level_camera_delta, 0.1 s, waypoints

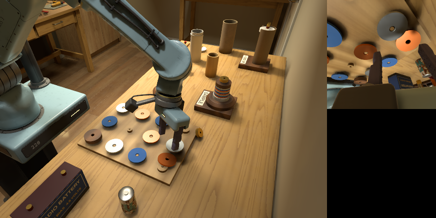R -9 412 409, -14 98 -17, 48 -9 -87, 58. Camera 473, -1 63 78, 100 2 0

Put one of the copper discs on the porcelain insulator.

R497518469499490501500
